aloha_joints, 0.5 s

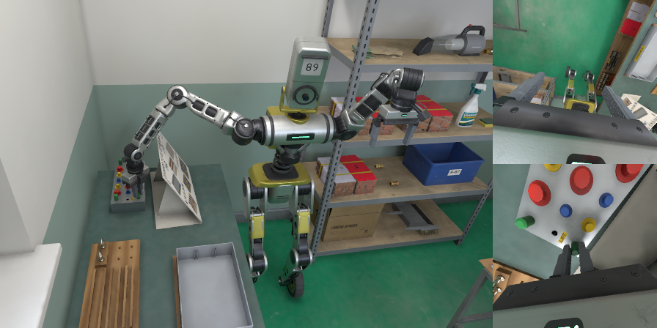R joints 53 128 -109 88 123 -46 78, 11 -660 83, 0 -1 -100, -70 71 -1, 15. L joints 152 13 -134 55 -30 110 -152, 437 163 545, 0 0 -100, 0 -100 0, 110. Torso joints 433. Base. Camera 1326 -538 1109, -80 21 -56, 21 97 7
[2.657, 0.228, -2.347, 0.962, -0.527, 1.921, -2.653, 1.00, 0.933, 2.234, -1.908, 1.532, 2.149, -0.795, 1.353, 0.14, 0.433, 0.000, 0.000, 0.000]

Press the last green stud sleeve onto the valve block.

[2.657, 0.226, -2.346, 0.956, -0.527, 1.925, -2.654, 1.00, 0.930, 2.236, -1.906, 1.536, 2.148, -0.798, 1.352, 0.00, 0.432, 0.000, 0.000, 0.000]
